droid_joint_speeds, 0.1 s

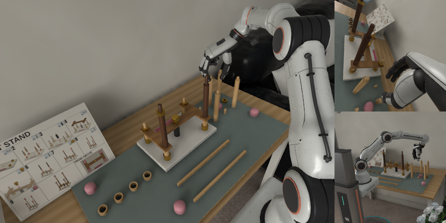R joints 44 45 60 10 96 -132, 628 -358 242, 2 1 -100, 65 76 2, 42, tips 22 34 177, 33 98 178, 9 98 178, -14 57 94, -30 55 84. Torso joints 496. Base. Camera 84 351 781, 62 -45 -65, -65 -76 -9

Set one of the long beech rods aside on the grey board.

[0.16, 0.07, -0.17, -0.06, 0.06, 0.08, 0.69, 0.000, 0.000, 0.000, 0.000, 0.000, 0.000, 0.000, 0.000, 0.000, 0.000, 0.000, 0.000, 0.000, 0.000, 0.000, 0.000, 0.000, 0.000, 0.00]
